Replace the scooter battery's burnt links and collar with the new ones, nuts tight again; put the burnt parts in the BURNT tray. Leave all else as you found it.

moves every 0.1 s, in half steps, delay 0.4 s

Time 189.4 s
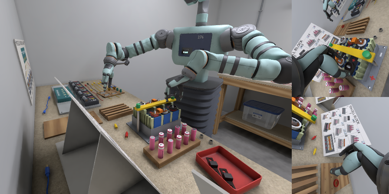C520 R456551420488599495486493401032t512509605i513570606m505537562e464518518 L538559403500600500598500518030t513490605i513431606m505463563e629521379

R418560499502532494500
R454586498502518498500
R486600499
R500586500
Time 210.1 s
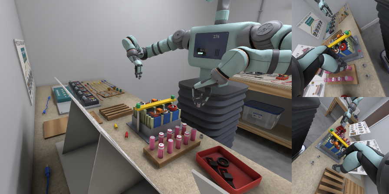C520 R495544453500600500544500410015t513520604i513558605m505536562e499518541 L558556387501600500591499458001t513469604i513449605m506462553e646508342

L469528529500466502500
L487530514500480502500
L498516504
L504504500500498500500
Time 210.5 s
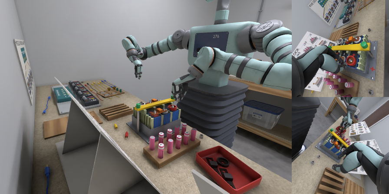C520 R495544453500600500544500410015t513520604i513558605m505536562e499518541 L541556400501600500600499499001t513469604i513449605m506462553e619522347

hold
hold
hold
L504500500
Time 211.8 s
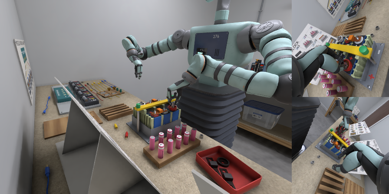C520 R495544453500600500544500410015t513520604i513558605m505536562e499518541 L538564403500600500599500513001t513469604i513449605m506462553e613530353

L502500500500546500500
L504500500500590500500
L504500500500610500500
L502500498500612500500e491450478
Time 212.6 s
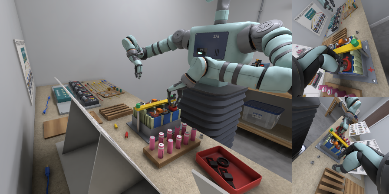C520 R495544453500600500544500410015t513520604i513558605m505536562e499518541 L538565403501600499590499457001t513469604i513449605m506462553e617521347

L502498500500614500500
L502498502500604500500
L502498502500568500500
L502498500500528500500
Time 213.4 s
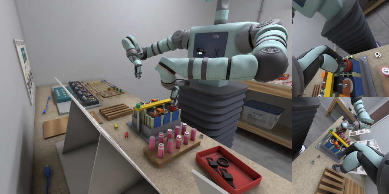C520 R494544453500600500544500410015t513520604i513558605m505536562e499518541 L538565403500600501457500410001t513470604i514450604m506462553e592513355

L502496502500498500500t500493498i500507498
L502494502500490500500t500501500i500501500
L504494502500452500500i500499500
L504496500500412500500t500501500i501498500
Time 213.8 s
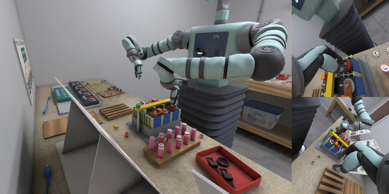C520 R495544453500600500544500410015t513520604i513558605m505536562e499518541 L538565403500600500454500411001t513470604i514450604m506462553e591513356

L504496498500394500500t500501500i500497500
L504498498500390500500e579512469
L504498500502390502500
L502498500500392502500t501502500m500500501
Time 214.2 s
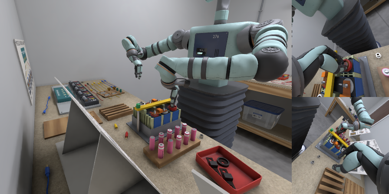C520 R495544453500600500544500410015t513520604i513558605m505536562e499518541 L538565403500600499470499405004t513472604i514449605m506462553e594513353

L502498500500392502500t500503500m500501505e540514495
L502498502500392502500t500497500i499500500m500501510
L502496502500392500500t500495500i499502500
L502496500500398502500
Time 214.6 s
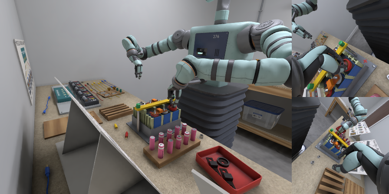C520 R495544453500600500544500410015t513520604i513558605m505536562e499518541 L538565403501600499550499413006t513473604i514446605m506462553e610515346

L500494500500436504500t500497500i500503500
Lt500501500i500503501
L502498500i500503501
L502498500498506500500t500498499i500503500
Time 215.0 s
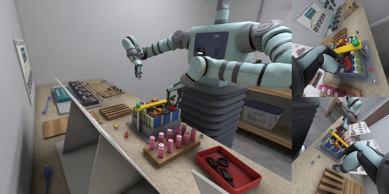C520 R495544453500600500544500410015t513520604i513558605m505536562e499518541 L538565403502600500597498478005t513472605i513446605m506464561e615521347

L502500500498546498500t501491498i501505498m500500499
L504500502500588498500t501485495i502511495m500500497
L504498500500606500500t502482494i503515494e507448476
L502496498502608502500t501484494m500500497
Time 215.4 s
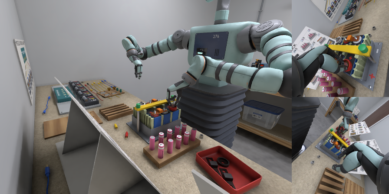C520 R495544453500600500544500410015t513520604i513558605m505536562e499518541 L538564403500600501600500506004t513473605i513449606m506463562e613525350

L500496500502608500500m500500497
L500496500502608500500i502516494e450492514
L500496502502610500500m500500497
L502496504500610500500
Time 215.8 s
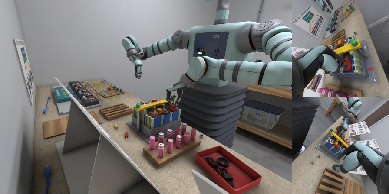C520 R495544453500600500544500410015t513520604i513558605m505536562e499518541 L538565403501600499588499452001t513470604i513449605m506463560e615516346

L502496504500610500500
L502496502500602500500t501488496i501512496m500500498
L502496502500562500500t500496499i500504499m499500500
L502496502498512500500t500501500i500499500m500500501
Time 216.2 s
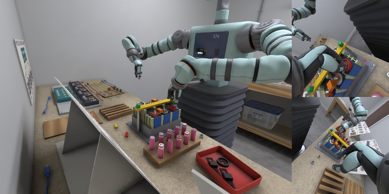C520 R495544453500600500544500410015t513520604i513558605m505536562e499518541 L538565403500600500524500403001t513470604i514449605m506463557e605513348

L504496500498456500500i500499500
L506496498498412500500t499501500i500498500
L506498498498392500500t500501500i500497500
L504498498500388500500t500503500i500496500
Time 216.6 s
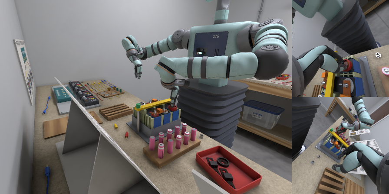C520 R494544453500600500544500410015t513520604i513558605m505536562e499518541 L538565403500600501460501408001t513470604i514450605m506463555e591511355

L502498498500390502500t501503499
L502498500500390502500i500498500e551500482
L504498502502390500500t500502500i499500500m500500502
L504498502500390500500t500497501i499503500m500500506
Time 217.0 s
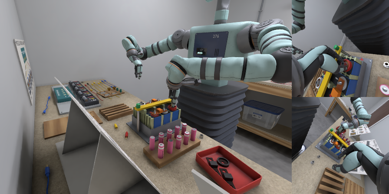C520 R495544453500600500544500410015t513520604i513558605m505536562e500518541 L538565403500600499512499401005t512473605i514447606m506463556e603513349

L502498502500388502500i499505500
L500496500500394504500t500495500i500506500
L500494500498436502500t500498499i500503499
Lt500494498i501506498m500500499
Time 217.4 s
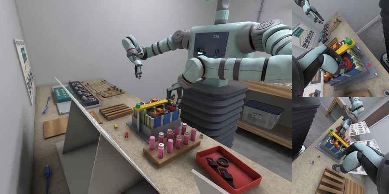C520 R495544453500600500544500410015t513520604i513558605m505536562e499518541 L538565403501600500583499444009t513476604i514444606m506463557e614513345

L504498500498498500500t501488496i502511496m500500497
L504498500500506500500t501484494i502514494
L504498500500546500500i502513495m500500497
L504498500500590500500i502514495m500500497
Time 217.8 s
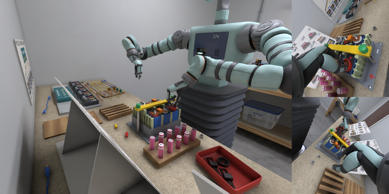C520 R495544454500600500544500410015t513520604i513558605m505536562e499518541 L538564403500600501600500510004t513472605i513449606m506463562e611522349

L502498500500610500500e511446476
L502498500500612500500i503515494m500500497
L500498498502610500500
L500498500502612500500
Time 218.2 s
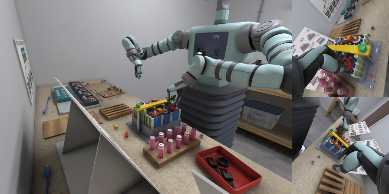C520 R495544453500600500544500410015t513520604i513558605m505536562e499518541 L538564403501600500600499496001t513470604i513450605m506463559e613520348

L500496502502612500500m500500498
L502496502502612500500
L502496502500612502500
L502496502500606502500t502490497i501511496m500500499
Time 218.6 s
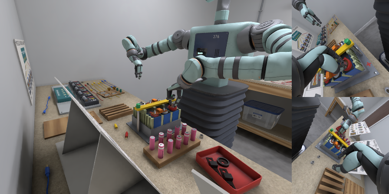C520 R495544453500600500544500410015t513520604i513558605m505536562e499518541 L538565403501600499564499423001t513469603i514449605m506463556e611510344

L504496502500564500500t501496499i500504499
L504496500498512498500t500501500i500499500m500500501
L504498500498454500500t499501500
L504498498498410500500t499501500i500498500
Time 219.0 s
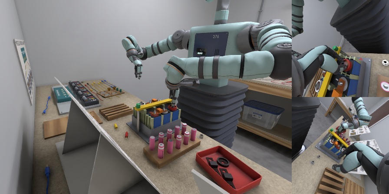C520 R495544453500600500544500410015t513520604i513558605m505536562e499518541 L538565403500600500494500400001t513470604i515450605m506463554e596510351

L506496498500392500500t499501500i500498500
L504496498500388502500i500498500
L502498498500388502500t500501500
L502498500502388502500e549498484
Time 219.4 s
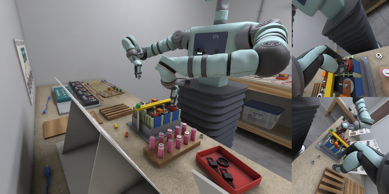C520 R494544454500600500544500410015t513520604i513558605m505536562e499518541 L537565403500600500471500404004t513472604i514448605m506463555e594510352

L504498502502388502500
L502496504500390502500t500498500i498501500m499501508
L502496502500390502500t501496500i499503500
L500496500500394502500
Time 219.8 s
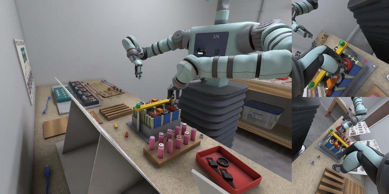C520 R495544453500600500544500410015t513520604i513558605m505536562e499518541 L538565402501600499552498415006t512473604i514446605m506463555e609508345

L500494500500434504500i500504500
L500494500498478504500t500501500i500504500
Lt500497499i500502499
Lt501490497i501507497m500500498
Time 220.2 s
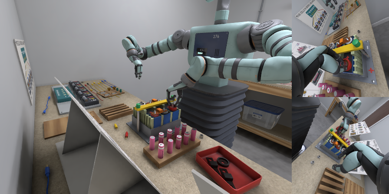C520 R495544453500600500544500410015t513520604i513558605m505536562e499518541 L538565403502600500598499482004t512472604i513446605m505464561e613515346

Lt502484494i502512495m500500497
Lt502482494i502513495
Lm500500497
Lt501484494
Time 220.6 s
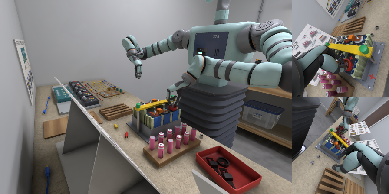C520 R495544453500600500544500410015t513520604i513558605m505536562e499518541 L538564403500600500599500511003t512473605i513450605m505464563e610520348

L502498500m500500497
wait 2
L502496502500546498500t502485494m500500497
L502496504500594498500
L502496502502608500500
L502496500502608500500m500500498e491448486
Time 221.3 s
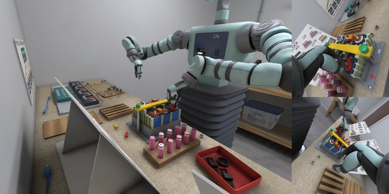C520 R495544453500600500544500410015t513520604i513558605m505536562e499518541 L538564403500600500599500511001t513470604i513450605m505463557e611520348

L500496500500608502500
L500496502502610500500
L502496502502612500500t501486495i502514495m500499499
L504496504502612500500
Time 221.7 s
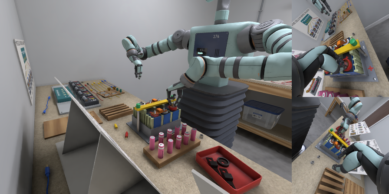C520 R495544453500600500544500410015t513520604i513558605m505536562e499518541 L538565403501600499585499448001t513470604i513449605m505463555e613510344

L504496504502612500500
L504496504502608500500t501489496i502512496
L504496502500568500500t501496499i501505499
L504496502498518500500t501500500i500499500
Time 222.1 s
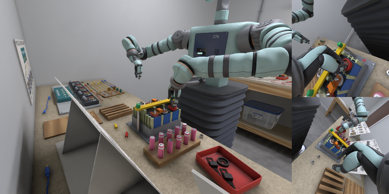C520 R495544453500600500544500410015t513520604i513558605m505536562e499518541 L538565403500600499518499402001t513469604i513449605m505463553e605507346

L506496502498460500500t500501500i500498500
L506496500498412500500i500497500
L506496498500392500500t500501499i500497500
L504498498500388502500
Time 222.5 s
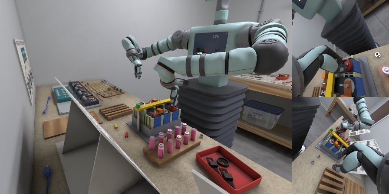C520 R494544454500600500544500410015t513520604i513558605m505536562e499518541 L537564403500600500457501410002t513471604i513449605m505462553e590508354

L502498500500390502500t501501499
L502496500500392502500t500501500
L504496502500394502500t500503500m500501503
L504496504502396502500t500502501m500501510e522536503
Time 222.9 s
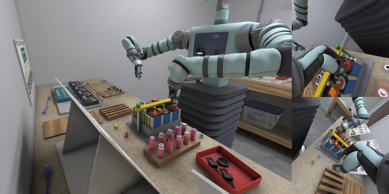C520 R495544453500600500544500410015t513520604i513558605m505536562e499518541 L538564403501600499521499402006t513473604i513446605m505462553e601508348

L502498502502392502500t500498501i500503500
L500498500500390502500
L500496500498422502500t500496500i500504500
L500494500498470502500i499500500
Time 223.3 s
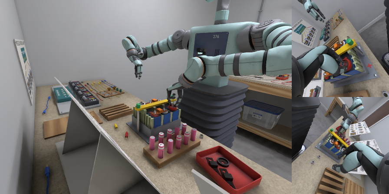C520 R495544453500600500544500410015t513520604i513558605m505536562e499518541 L538564403501600499586498448008t513475604i513445605m505463554e611505343

Lt500495499i500504499m500500499
Lt501489497i502510497m500500497
L504498500500532500500t502484494i503515494
L504500500500578498500t501485494i502513495m500500497
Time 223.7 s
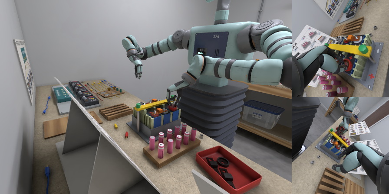C520 R495544453500600500544500410015t513520604i513558605m505536562e499518541 L538564403500600500600500509004t513473605i513448605m505464562e609516347

L504500500500602498500t501485495i502514495m500500497
L502498500502604500500
L500496500502602502500m500500497
L500496500502602502500i502515494
